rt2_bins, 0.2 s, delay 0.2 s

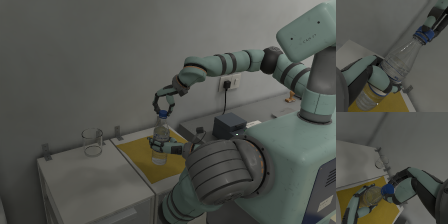R 494 58 237, 0 0 -100, 88 47 0, 24, tips 11 20 104, 18 57 105, 4 57 105. L 516 57 117, 100 1 -6, 1 -100 0, 42, tips 12 -16 104, 17 -77 107, 3 -64 106. Camera -254 575 708, 72 -52 -46, -55 -83 7

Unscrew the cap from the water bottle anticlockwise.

0 128 128 128 128 127 113 172 128 124 128 129 132 128 128 130 128 128 128 128 128 128 128 170 128 128 128 128 128 128 128 128 128
